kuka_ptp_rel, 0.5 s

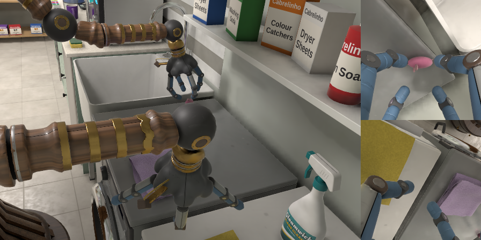R joints -86 -53 88 93 68 -85 -70, 539 -560 972, 9 26 -96, 34 90 27, 39, tips 0 -30 179, 144 0 160, 0 29 179, -144 0 160. L joints -31 40 42 59 -21 -73 -90, 862 99 917, 30 -5 -95, -7 99 -8, 69, tips 0 45 179, 44 0 179, 0 -44 179, -44 0 179. Torso joints 569. Camera 290 -1056 1540, 37 78 -51, 92 -38 8

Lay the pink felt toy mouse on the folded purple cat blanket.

R: PTP_REL {A1 0.29, A2 0.01, A3 -0.08, A4 0.27, A5 0.00, A6 -0.02, A7 -0.03}
R: GRIP(39.2)
L: PTP_REL {A1 6.60, A2 6.39, A3 -2.30, A4 -17.82, A5 -4.45, A6 4.49, A7 2.74}
L: GRIP(66.0)
L: SET_thumb({thumb_x 0.0, thumb_y -1.3, thumb_z -0.1})
L: SET_ring({ring_x -0.1, ring_y 0.0, ring_z 0.0})
